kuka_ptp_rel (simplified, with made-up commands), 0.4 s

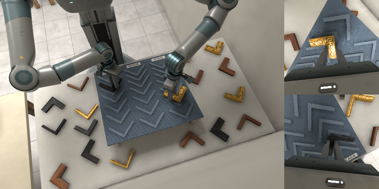R joints 71 9 -109 119 -129 85 -24, 418 40 87, 21 2 -98, -63 -77 -15, 18. L joints 65 59 -87 114 -120 73 109, 561 337 123, 21 1 -98, 75 -65 15, 33. Torso joints 893. Base. Camera 903 122 1086, -36 6 -93, 20 98 -2

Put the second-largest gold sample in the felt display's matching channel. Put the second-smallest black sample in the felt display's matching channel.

R: PTP_REL {A1 -0.50, A2 0.04, A3 -0.49, A4 -0.89, A5 -0.58, A6 -0.70, A7 -0.60}
R: GRIP(32.8)
L: PTP_REL {A1 -0.71, A2 -0.43, A3 -0.03, A4 -0.99, A5 -0.45, A6 -0.59, A7 0.19}
L: GRIP(47.9)
